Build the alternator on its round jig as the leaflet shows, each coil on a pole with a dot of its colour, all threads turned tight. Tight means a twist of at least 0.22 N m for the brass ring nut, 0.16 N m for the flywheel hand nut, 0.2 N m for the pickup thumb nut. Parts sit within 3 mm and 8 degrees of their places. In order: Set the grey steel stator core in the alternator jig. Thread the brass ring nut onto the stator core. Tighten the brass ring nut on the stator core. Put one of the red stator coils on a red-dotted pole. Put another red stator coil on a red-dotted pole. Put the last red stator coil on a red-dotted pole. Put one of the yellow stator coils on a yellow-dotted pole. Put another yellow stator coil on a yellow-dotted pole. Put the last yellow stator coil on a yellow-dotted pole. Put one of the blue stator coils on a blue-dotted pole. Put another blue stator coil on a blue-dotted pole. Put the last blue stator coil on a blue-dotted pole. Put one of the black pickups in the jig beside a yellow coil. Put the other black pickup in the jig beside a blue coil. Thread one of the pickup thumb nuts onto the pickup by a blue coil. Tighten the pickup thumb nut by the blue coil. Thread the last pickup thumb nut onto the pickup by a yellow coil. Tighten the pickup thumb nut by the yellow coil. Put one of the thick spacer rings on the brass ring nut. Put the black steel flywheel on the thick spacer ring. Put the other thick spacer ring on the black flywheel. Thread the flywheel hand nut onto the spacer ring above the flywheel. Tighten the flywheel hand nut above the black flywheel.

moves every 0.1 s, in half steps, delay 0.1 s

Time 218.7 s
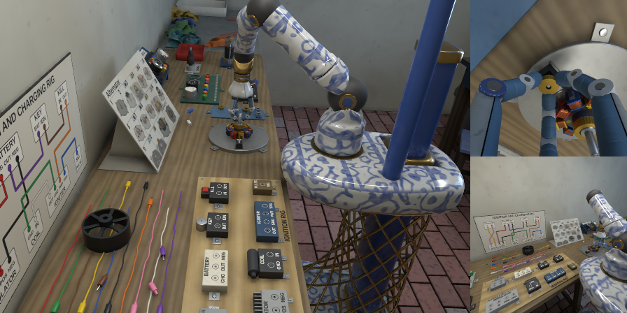C531 R517669613499600500535501406019t500483646i516508646m485509646e527556549

R500498498500502498500t500510496i486492493m512492494
R500498498500498498500t500503499i495497498m504497498
R500498498500458498500t500499500i500501500m499500500
R500500500498412500500i501501500m499501500
R500500500498390500500t500499500i502501500m499502500
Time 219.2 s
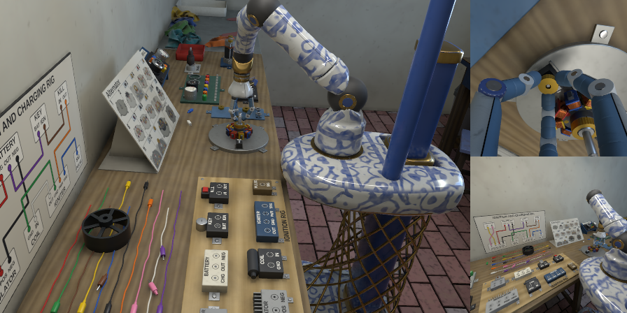C531 R517669613500600500545500411021t500481647i516509647m484508646e527555549

R500498500500386502500t500498500m498502500
R500498500500384502500t500497499i503501499m497502499
R502498500500384500500
R500500500500386500500m499501500
R500500500500386502500t500499500i502501500m499501501
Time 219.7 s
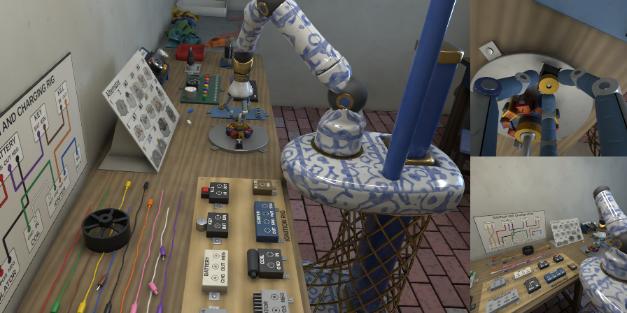C531 R517669613500600500600500495028t500478646i519511646m481511645e535550556

R500498500500384502500m499501501
R502498500500384500500
R500500500500386500500m499500500
R500500500500386500500
R500500500498386500500
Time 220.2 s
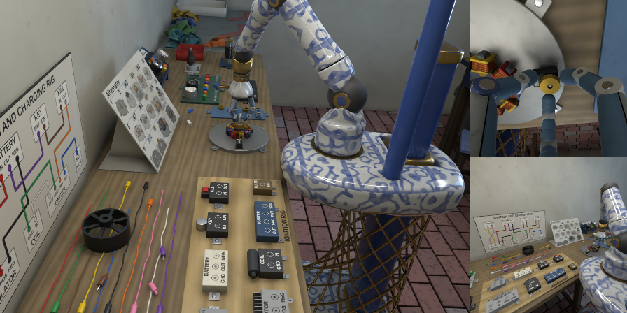C531 R516669613500600500552500585031t500477646i521512646m480512646e542547562

R500498500498386500500
R500498502500384500500e534494530
R502500500500386500500
R502500500498386500500
R500500500498386500500
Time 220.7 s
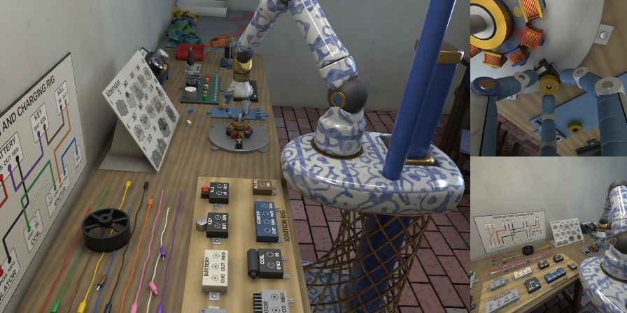C531 R517669613500600500450500587031t500477646i521512646m479512646e550545569

R500500500498386500500
R500500500498386500500
R500498500500386500500
R500498500500386502500
R500500500498386500500
